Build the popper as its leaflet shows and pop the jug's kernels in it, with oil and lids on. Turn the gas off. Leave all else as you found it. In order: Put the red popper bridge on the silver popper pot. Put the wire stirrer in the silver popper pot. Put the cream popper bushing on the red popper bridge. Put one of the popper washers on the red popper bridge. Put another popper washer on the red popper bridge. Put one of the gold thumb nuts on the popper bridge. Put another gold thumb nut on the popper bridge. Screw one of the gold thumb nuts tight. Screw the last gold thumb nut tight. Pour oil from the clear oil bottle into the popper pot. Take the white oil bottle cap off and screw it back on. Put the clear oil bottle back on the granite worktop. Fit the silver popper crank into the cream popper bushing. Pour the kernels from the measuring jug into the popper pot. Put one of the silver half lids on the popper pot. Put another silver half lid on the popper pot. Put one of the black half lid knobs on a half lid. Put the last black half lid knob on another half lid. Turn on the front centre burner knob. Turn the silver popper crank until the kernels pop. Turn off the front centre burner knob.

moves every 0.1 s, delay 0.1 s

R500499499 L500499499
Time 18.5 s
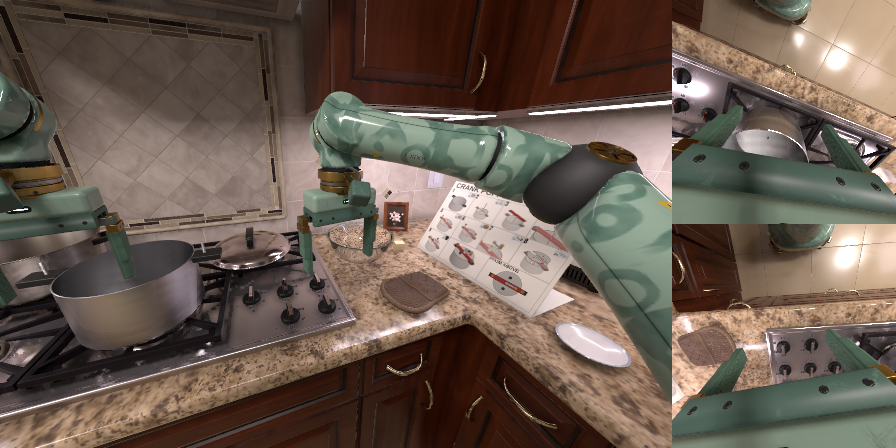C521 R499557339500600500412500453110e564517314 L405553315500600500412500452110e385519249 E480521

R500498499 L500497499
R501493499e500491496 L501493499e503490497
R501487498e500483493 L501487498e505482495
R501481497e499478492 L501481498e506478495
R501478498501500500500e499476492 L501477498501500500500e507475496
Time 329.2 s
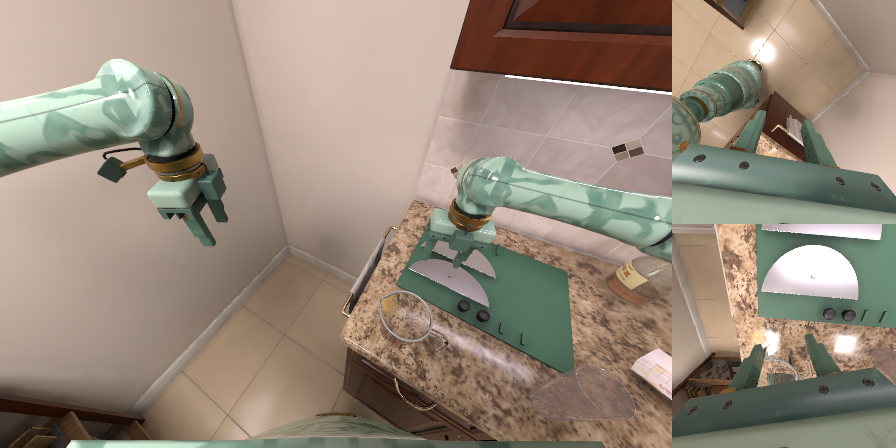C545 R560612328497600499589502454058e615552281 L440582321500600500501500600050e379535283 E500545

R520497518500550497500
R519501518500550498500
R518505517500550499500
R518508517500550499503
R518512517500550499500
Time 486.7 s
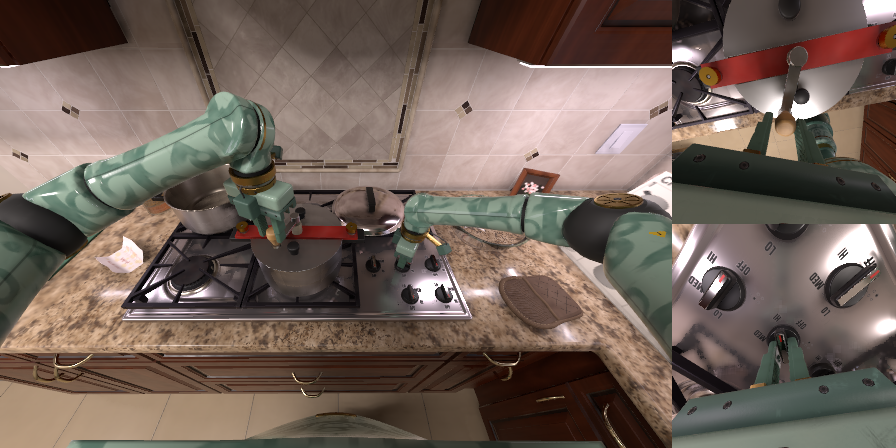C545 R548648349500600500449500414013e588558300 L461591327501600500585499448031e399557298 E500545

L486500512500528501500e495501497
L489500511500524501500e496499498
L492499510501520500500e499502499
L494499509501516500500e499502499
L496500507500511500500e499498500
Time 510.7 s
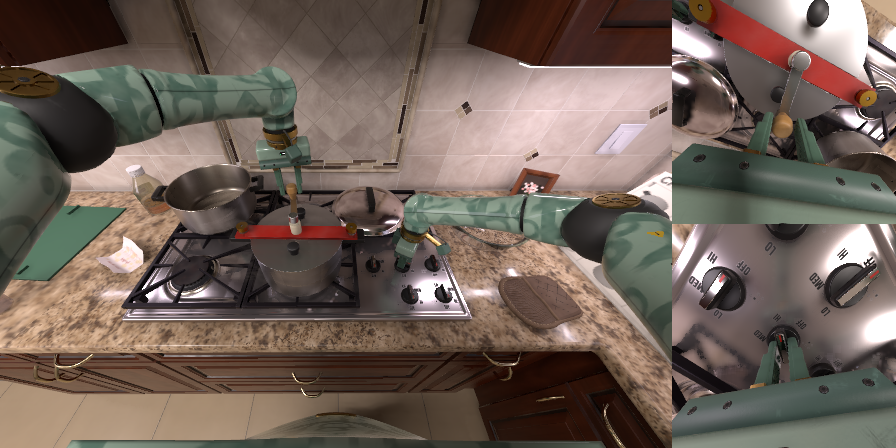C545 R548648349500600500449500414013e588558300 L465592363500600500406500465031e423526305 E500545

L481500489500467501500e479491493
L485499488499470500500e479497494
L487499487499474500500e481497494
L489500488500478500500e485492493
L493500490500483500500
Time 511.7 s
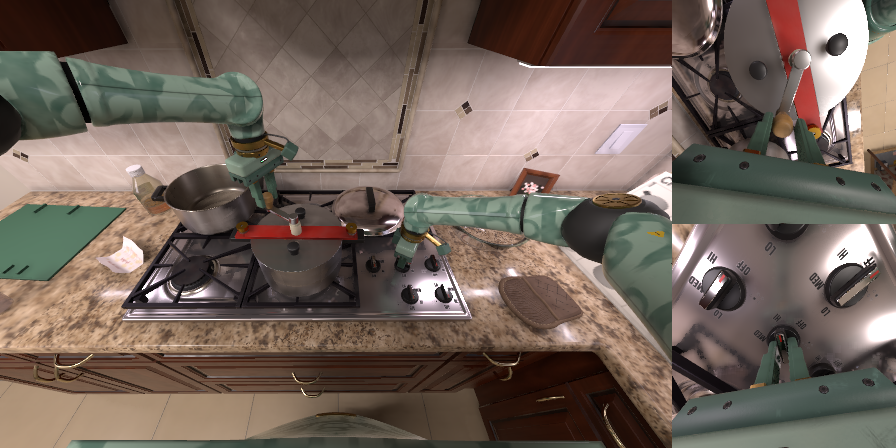C545 R548648349500600500449500414013e588558300 L454592355500600500449501414031e409521300 E500545

L504500504500508500500
L506499507500512501500
L508499509500516501500
L510500510500520500500
L513499511500524500500
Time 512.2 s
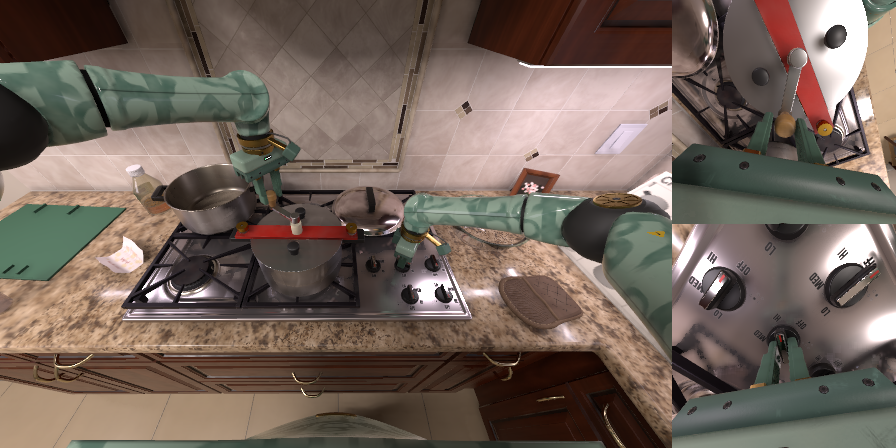C545 R548648349500600500449500414013e588558300 L457591358500600500430500429031e413524302 E500545

L516499511500528500500
L520499511500532500500
L523500510501535500500
L526500507501538500500
L529500504501540500500
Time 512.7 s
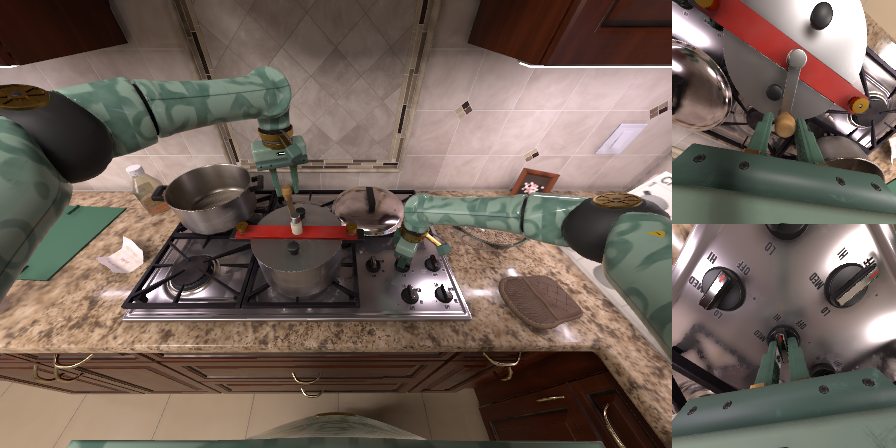C545 R548648349500600500449500414013e588558300 L468591364500600500402500482031e425531306 E500545

L531500499500543500500
L532500494500547500500
L531500488501549500500
L530500482501550500500
L527500476500552500500
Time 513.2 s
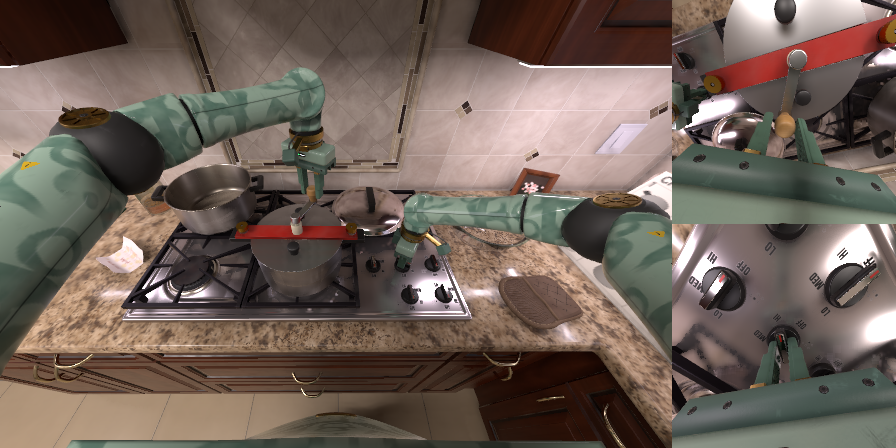C545 R548648349500600500449500414013e588558300 L484591359500600500423500563031e434536308 E500545

L523500471500553500500
L516500466500554500500e489505500
L509500463500555500500
L501500462499555500500
L495500463499555501500
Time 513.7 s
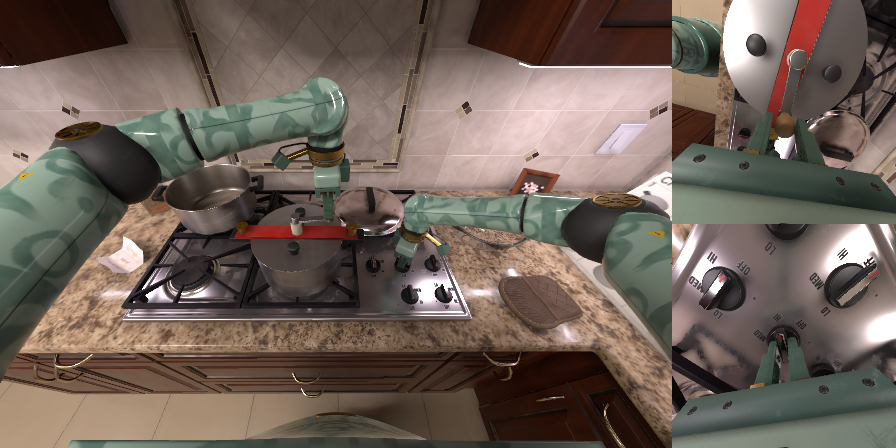C545 R548648349500600500449500414013e588558300 L491591342500600501513499599031e427540308 E500545

L487500466499554501500
L481501468499554500500
L475501473499552500500
L471500479499551501500
L469500486499549501500
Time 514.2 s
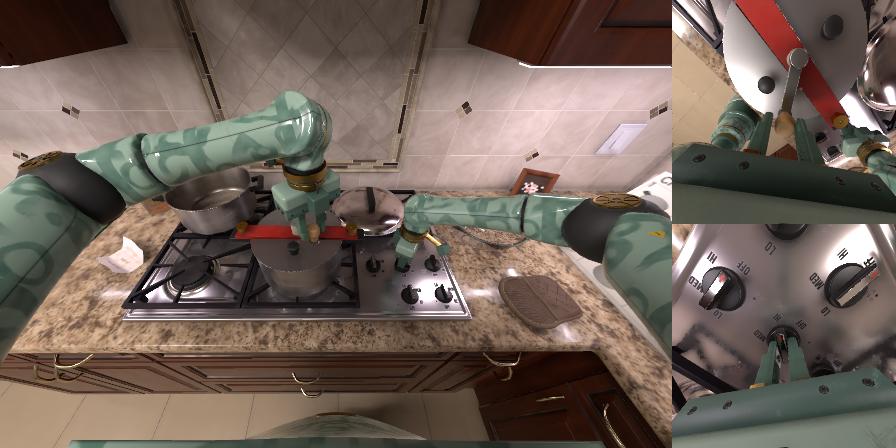C545 R548648349500600500449500414013e588558300 L481591327500600501590499544031e413548304 E500545

L469501491499548501500
L469501497499545501500
L471500502499542500500
L474500506500539500500
L477500509500537501500
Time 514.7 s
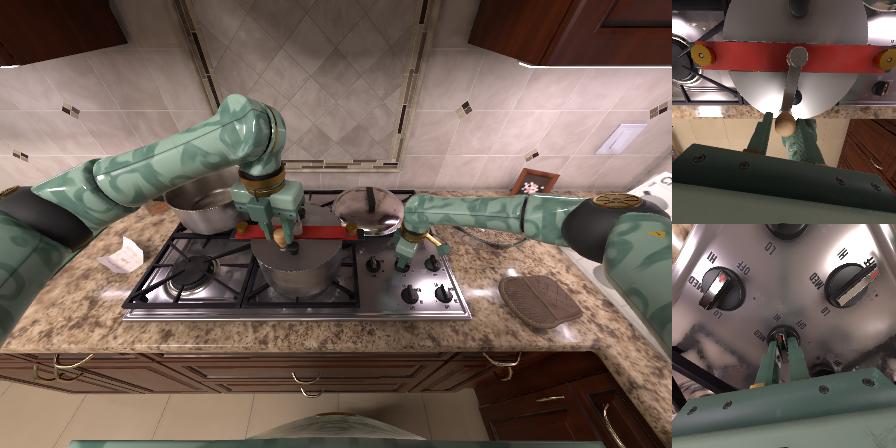C545 R548648349500600500449500414013e588558300 L465591326501600500594499465031e401556299 E500545

L481500511500533501500e490505494
L484500512500530500500e494503496
L487499512500526500500e495500497
L490499511500522500500e497500498
L493500509500517501500
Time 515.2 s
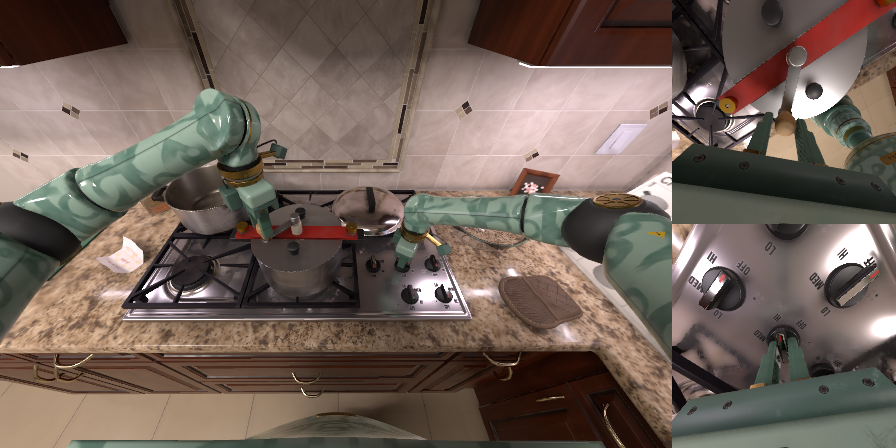C545 R548648349500600500449500414013e588558300 L456591332500600500563499422031e397558296 E500545

L495500507501513501500
L497500505501509500500e499500500
L499500504500506500500
L500499502500503500500
hold
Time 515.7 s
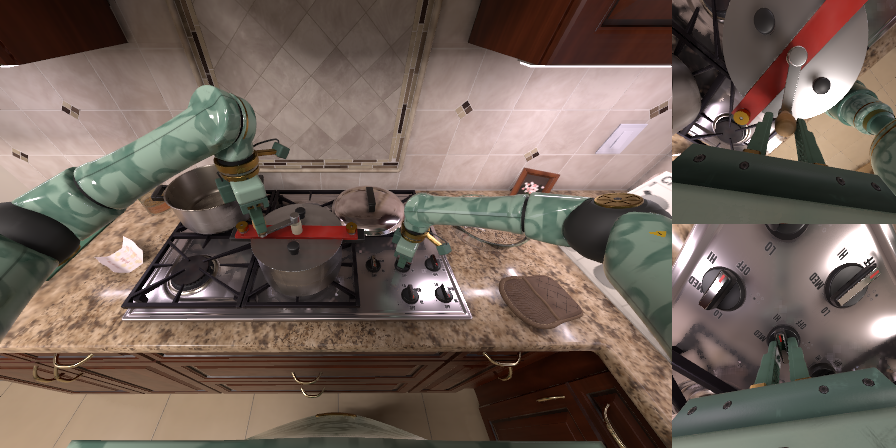C545 R548648349500600500449500414013e588558300 L454591334500600500550500413031e397558296 E500545

hold
hold
hold
hold
hold
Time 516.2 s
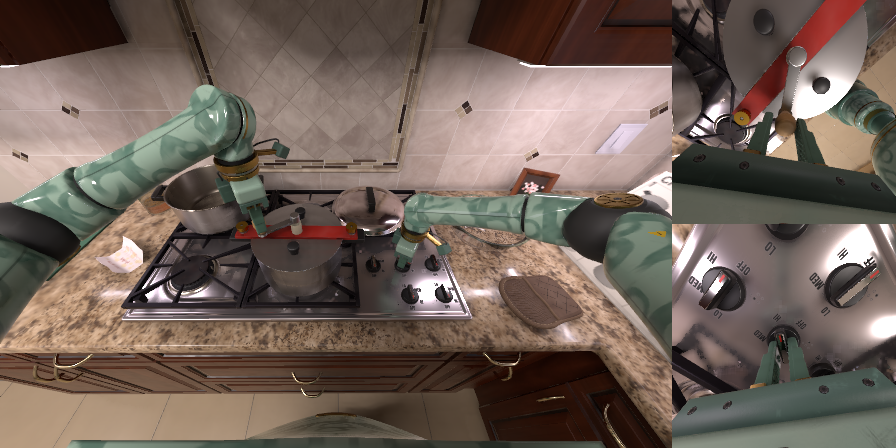C545 R548648349500600500449500414013e588558300 L454591334500600500550500413031e397558296 E500545

hold
hold
hold
hold
hold
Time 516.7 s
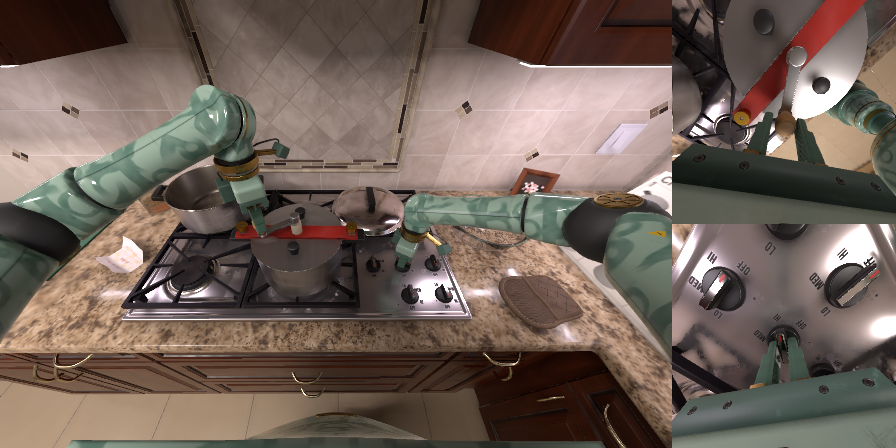C545 R548648349500600500449500414013e588558300 L454591334500600500550500413031e397558296 E500545

L501500499500498500500
L502500497500496500500
L504500495500492500500
L505499493500488500500
L507499491500484500500
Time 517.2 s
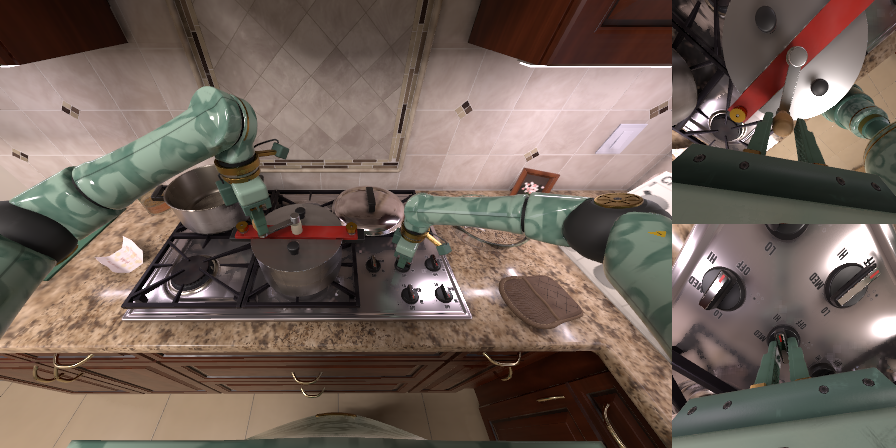C545 R548648349500600500449500414013e588558300 L456591332500600500559500420031e397557296 E500545

L510499490500480500500
L513500489500476500500
L516500488500473500500
L519500488499469500500
L522499489499465500500
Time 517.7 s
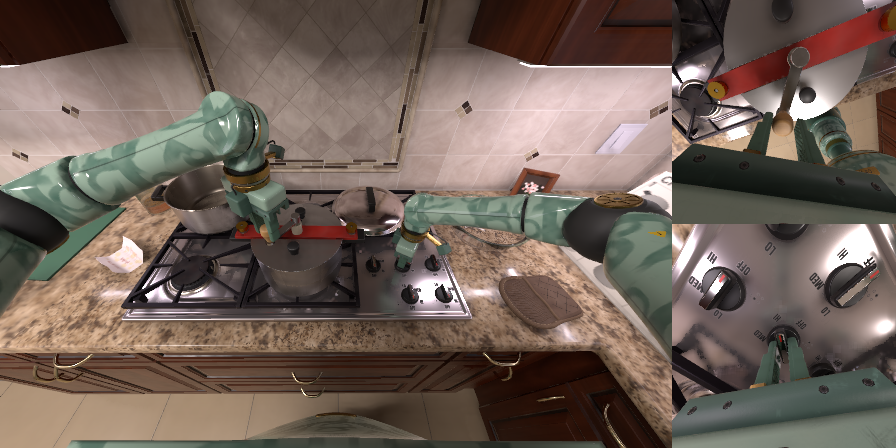C545 R548648349500600500449500414013e588558300 L463591327500600500589500455031e398551298 E500545

L526499492500462500500e516487509
L529499496500459500500e520487510
L531500501500456500500e524485511
L532500505500454500500
L532499511500451500500
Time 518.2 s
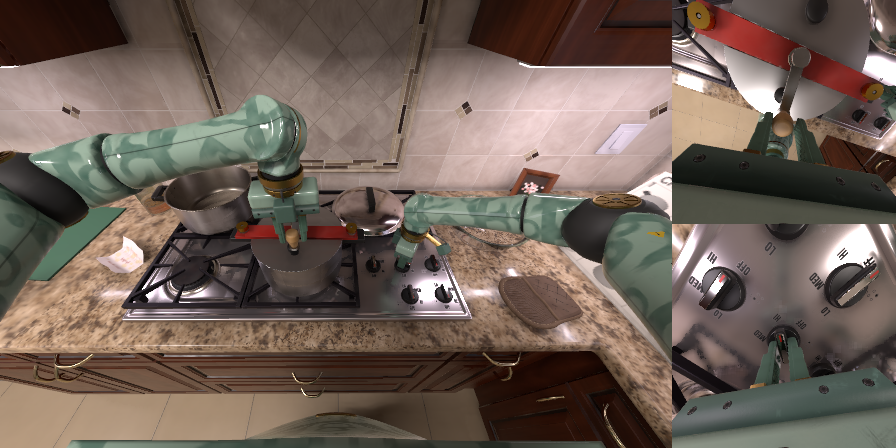C545 R548648349500600500449500414013e588558300 L478592325500600500595501530031e410543304 E500545

L530499517500449500500
L526499523501448500500
L523499529501447499500
L517499533501446499500
L510499536501446500500
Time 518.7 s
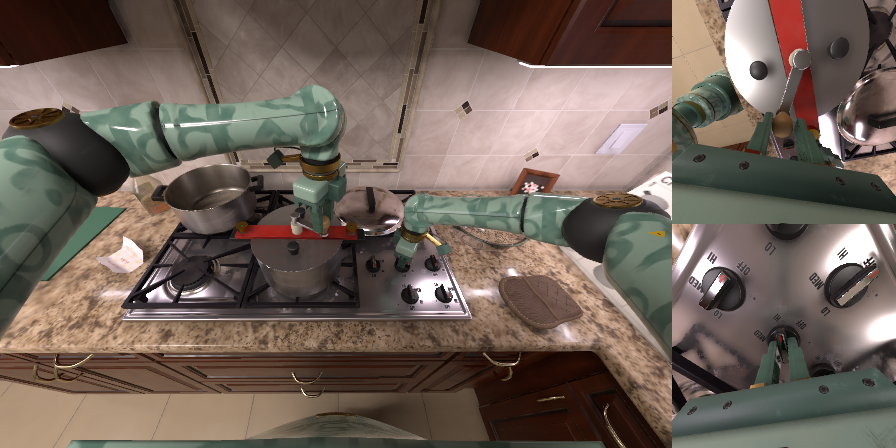C545 R548648349500600500449500414013e588558300 L491591339500600499528501596031e426534307 E500545

L502499537501445500500
L495499537501445499500
L487499535501445499500
L480500532500446500500
L475500527500448500500
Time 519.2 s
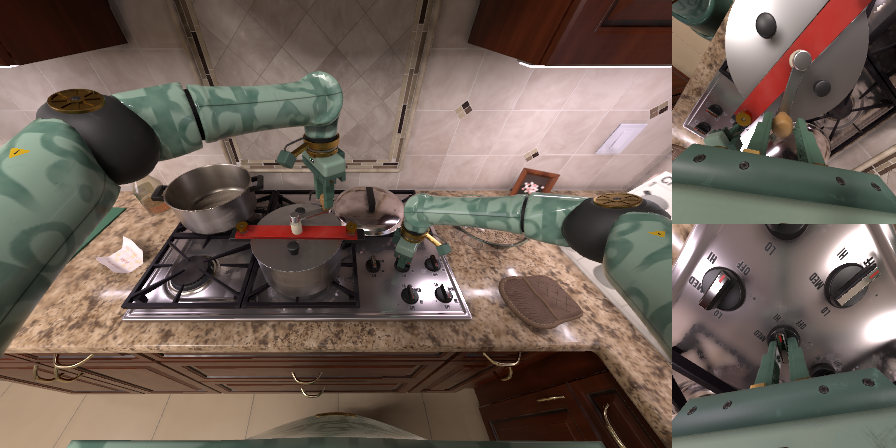C545 R548648349500600500449500414013e588558300 L486591357500600499434501575031e435531307 E500545

L472499521501449500500
L469499514501450500500
L469499508500453500500
L470500503500455500500
L471500498500458500500
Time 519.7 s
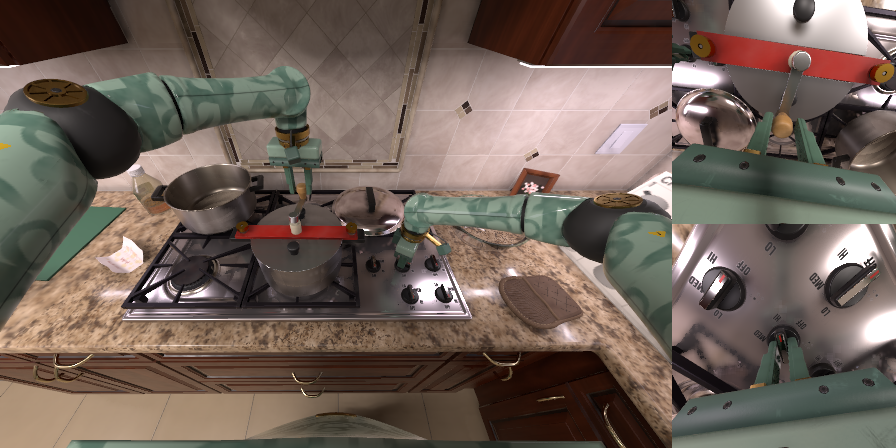C545 R548648349500600500449500414013e588558300 L471591364500600500400500494031e428528306 E500545

L473500493500460500500
L477499491500463500500
L481499489499467501500
L484499488499470500500e480495494
L487500488500474500500e479499494
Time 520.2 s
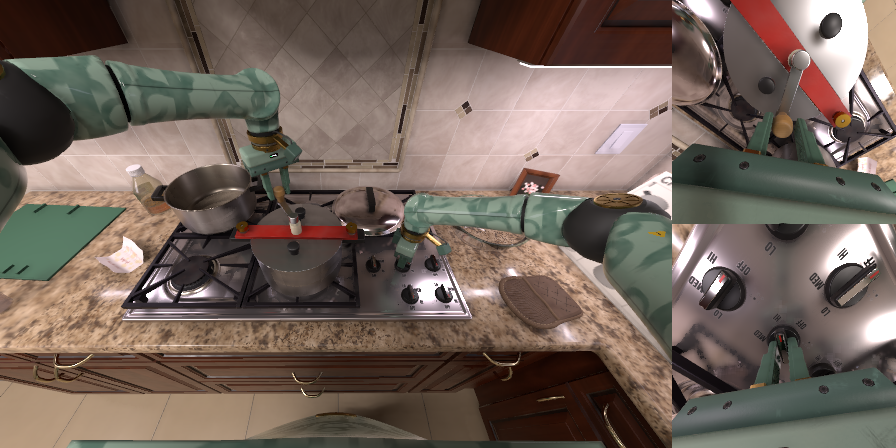C545 R548648349500600500449500414013e588558300 L459591359500600500425500434031e416522302 E500545

L489500489500478500500
L492499490499482500500
L495500491499486500500
L497500494500491500500
L499500497500495500500
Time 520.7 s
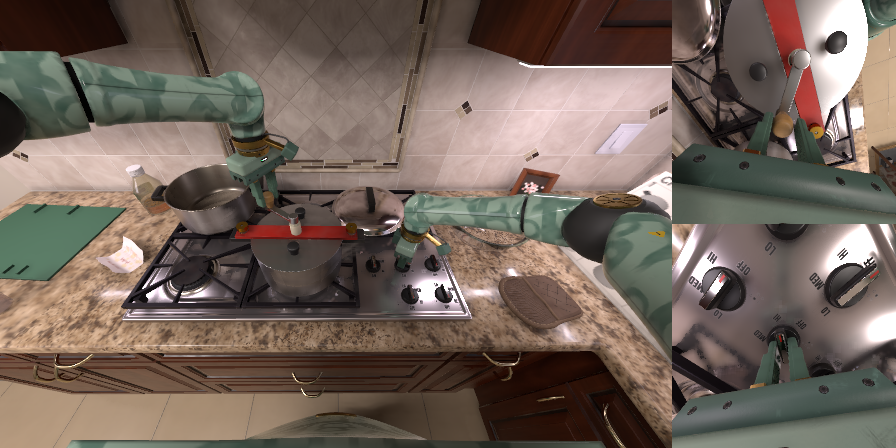C545 R548648349500600500449500414013e588558300 L455592355500600500448501415031e410520300 E500545

L500499500500499500500
L502499502499504501500
L504500504500508501500
L506500506500512500500
L508499508500516500500
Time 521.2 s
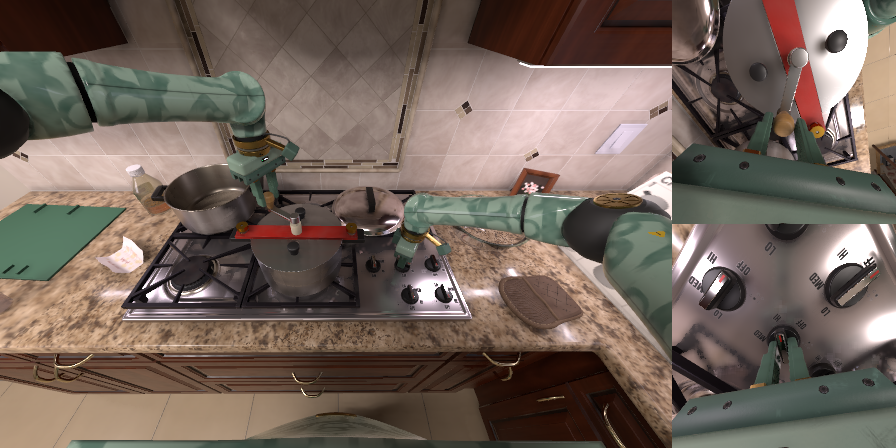C545 R548648349500600500449500414013e588558300 L456592356500600500440500420031e412521301 E500545

L510499510500520500500
L513500511500524500500
L516500512500528500500
L520500511501532500500
L523500510501534500500
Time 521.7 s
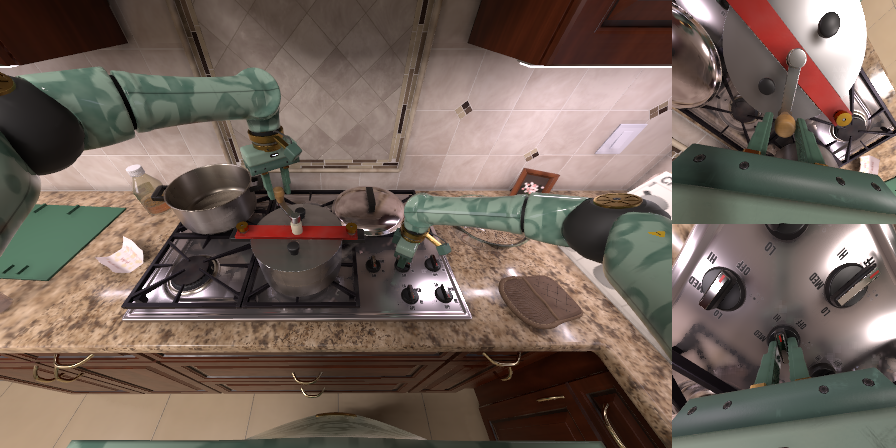C545 R548648349500600500449500414013e588558300 L463591362500600500410500456031e420528305 E500545

L525499507501537500500
L528500504500541500500
L531500499500544500500
L533500494501546500500e519506502
L532500488501548500500e514503501
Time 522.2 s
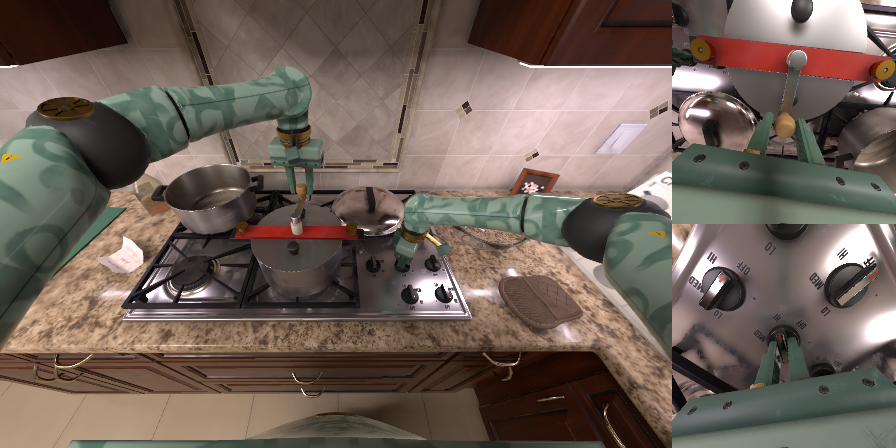C545 R548648349500600500449500414013e588558300 L478591363500600500405500531031e432533307 E500545

L530500482500550500500
L526500476500553500500
L522500471500553500500
L515500467500554500500
L510500464500555500500
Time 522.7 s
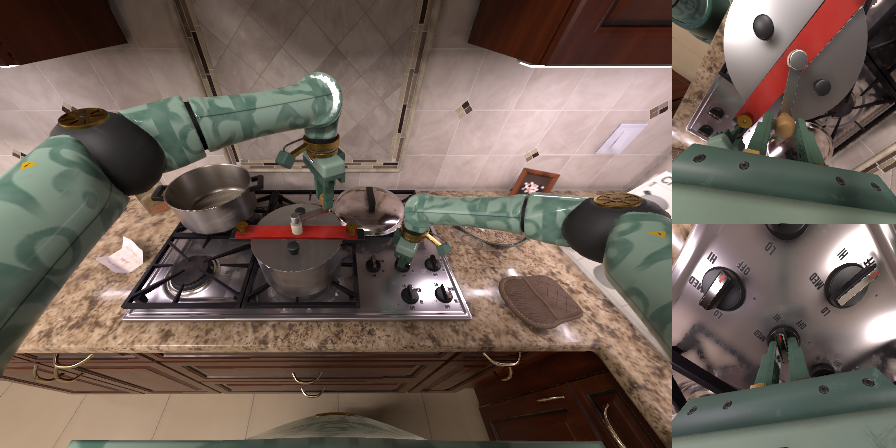C545 R548648349500600500449500414013e588558300 L490591350500600500472500596031e432537308 E500545

L501500463499554500500
L495500462499554501500
L487500465499554500500
L481500468499554500500
L475501474499552501500e470510493
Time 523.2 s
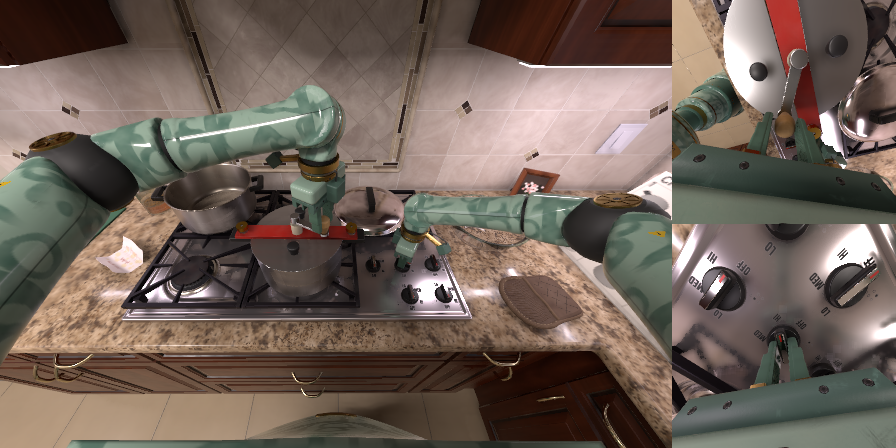C545 R548648349500600500449500414013e588558300 L486591331501600501567499575031e419543306 E500545

L472501479499551501500
L469500485499550501500
L468500491499547500500
L469500497499545500500
L471500502499543501500
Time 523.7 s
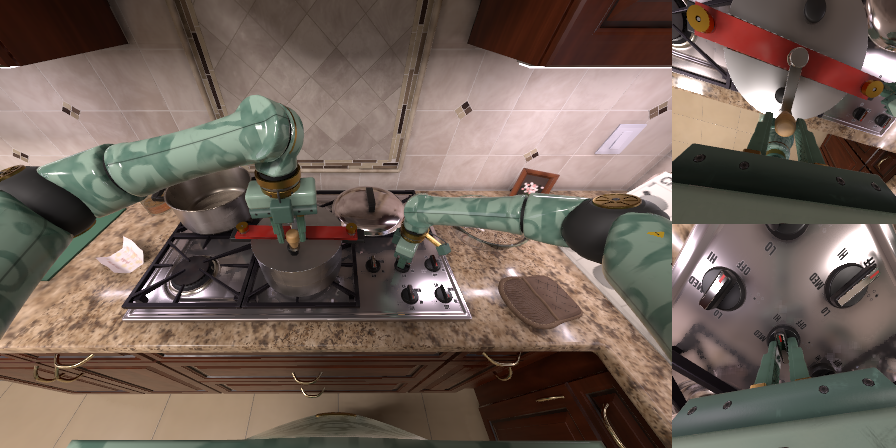C545 R548648349500600500449500414013e588558300 L470592324501600500600499494031e404551301 E500545

L475500506500540501500
L478500509500537500500
L480500511500533500500e493516494
L483500512500529501500e495510496
L488500511500525501500e496503497
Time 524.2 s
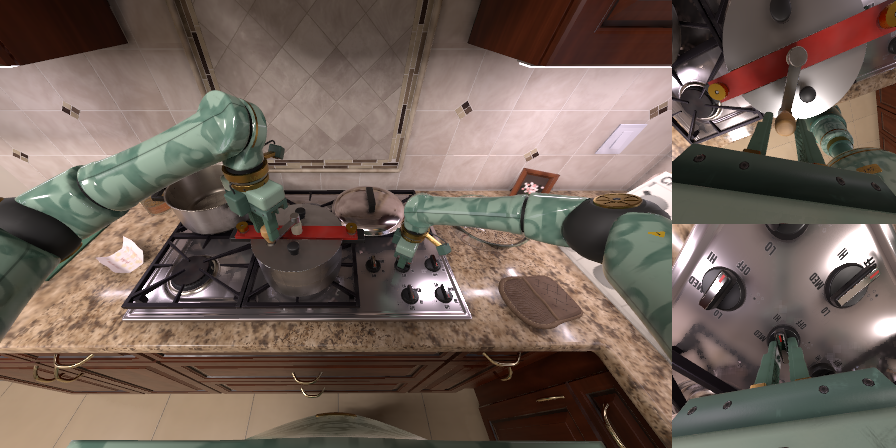C545 R548648349500600500449500414013e588558300 L458591329500600500575500434031e398558297 E500545

L491499511500522500500e498501498
L493500510500518500500e499501499
L494500508501514500500
L497500505501510500500
L499500503500506500500
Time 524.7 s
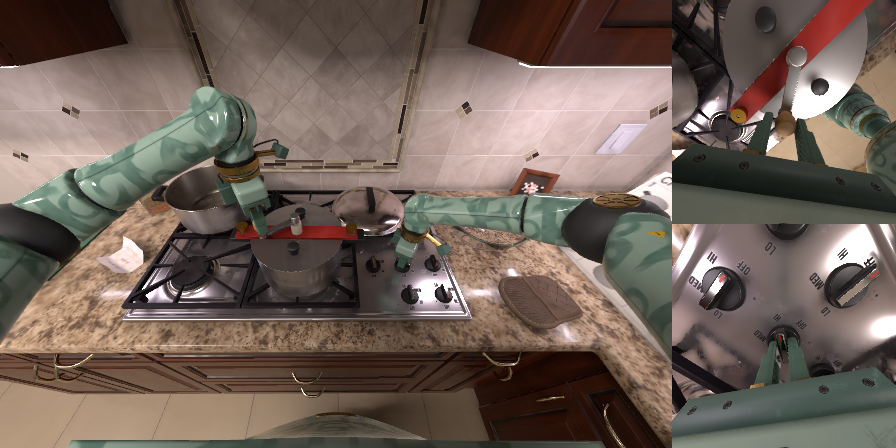C545 R548648349500600500449500414013e588558300 L454592334500600500552500414031e397559296 E500545

hold
hold
hold
hold
hold
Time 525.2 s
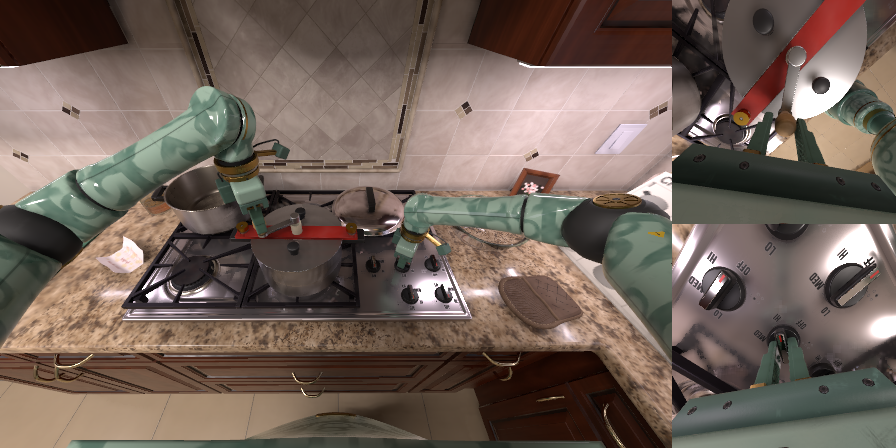C545 R548648349500600500449500414013e588558300 L454592334500600500550500413031e397559296 E500545

hold
hold
hold
hold
hold
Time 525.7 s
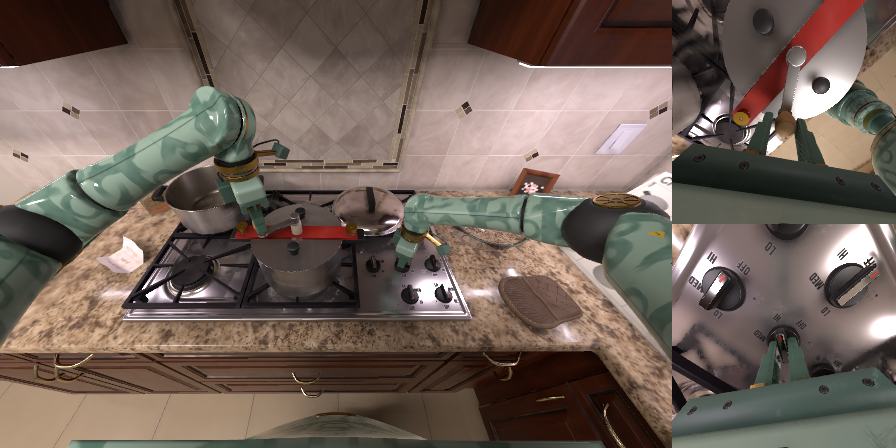C545 R548648349500600500449500414013e588558300 L454592334500600500550500413031e397559296 E500545

hold
L501499499500498500500
L502499498500496500500
L504499495500492500500
L505500493500488500500
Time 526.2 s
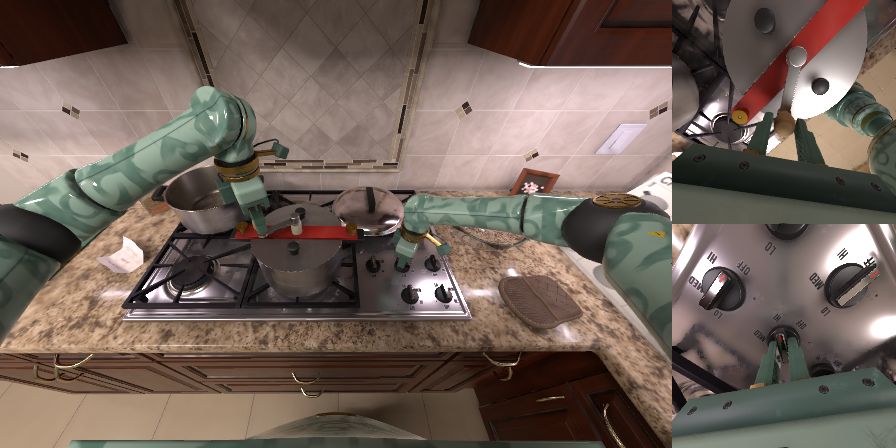C545 R548648349500600500449500414013e588558300 L455591333500600500555500417031e397558296 E500545

L507500491500484501500
L510500489500480501500
L513499489500476500500
L515500488500473500500
L519500489500469500500
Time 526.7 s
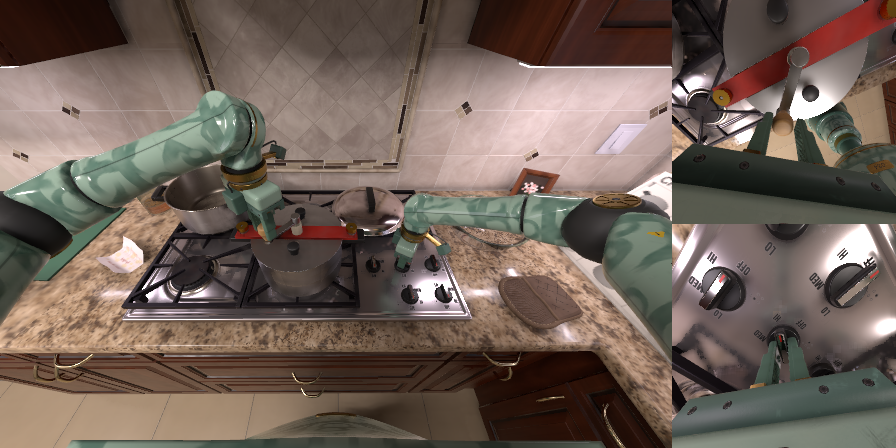C545 R548648349500600500449500414013e588558300 L460592328500600500583500444031e398553297 E500545

L523499490500465500500
L526499492500462500500
L528499495500459500500e519487510
L530499500500456499500
L532500505500454499500
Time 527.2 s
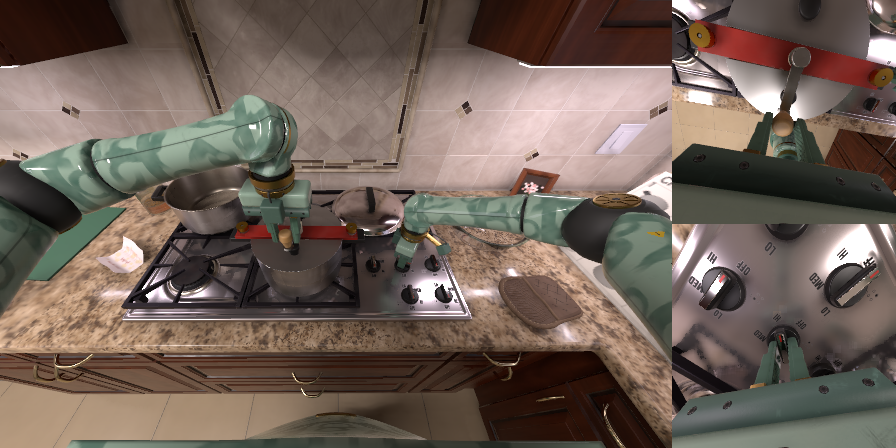C545 R548648349500600500449500414013e588558300 L474591325500600500599500514031e407545302 E500545

L532500512500452500500
L530499517500450500500
L527499524500447500500
L522499529501447500500
L517499533501446500500
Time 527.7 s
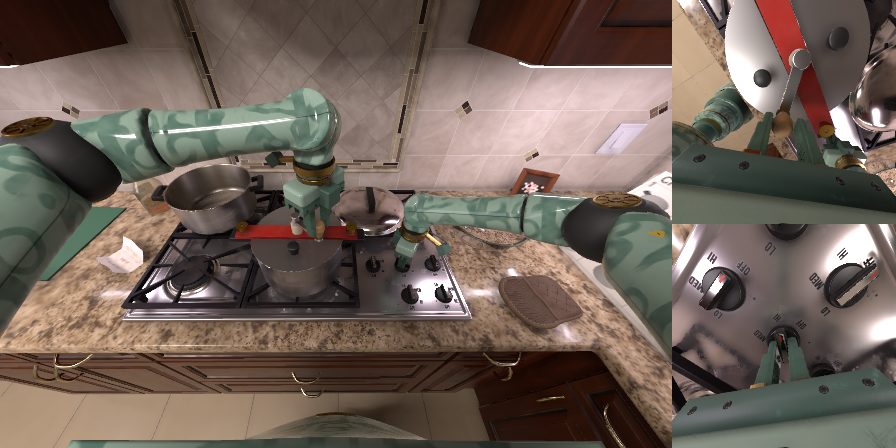C545 R548648349500600500449500414013e588558300 L489592335499600499547501588031e423536307 E500545

L510499536501445499500
L502499538501444499500
L495499537501445500500
L487499534501446500500
L481499532501446500500
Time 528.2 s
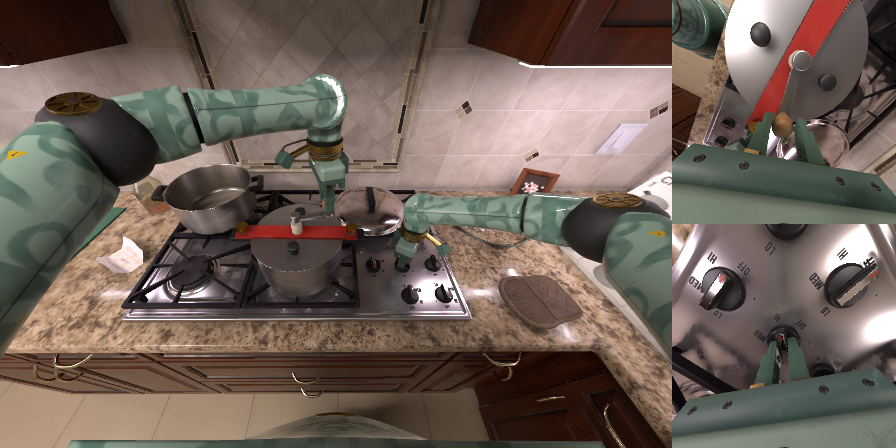C545 R548648349500600500449500414013e588558300 L489591354499600499450500586031e435531307 E500545

L475500526501448500500
L472500521501449500500
L470499514500451500500
L469499509500452500500
L470500502500455500500
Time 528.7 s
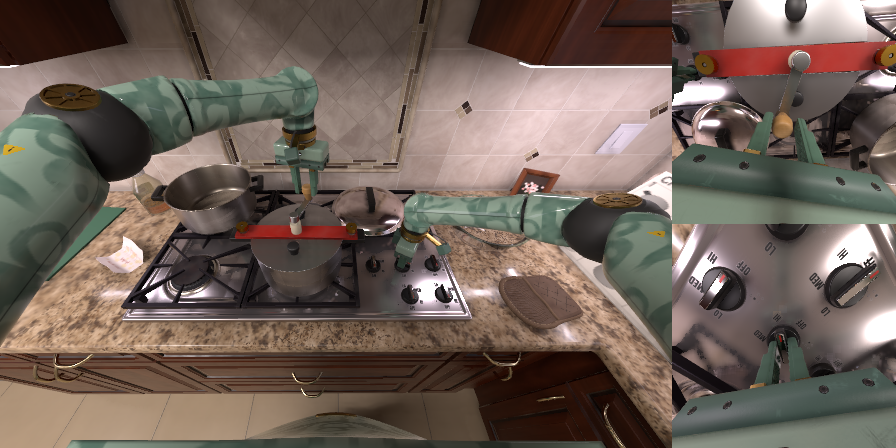C545 R548648349500600500449500414013e588558300 L474591364500600500401500510031e431529306 E500545

L471500497500458500500
L473499494500461500500
L477499491500464500500
L481499489500466500500
L484500488500470500500e479495494
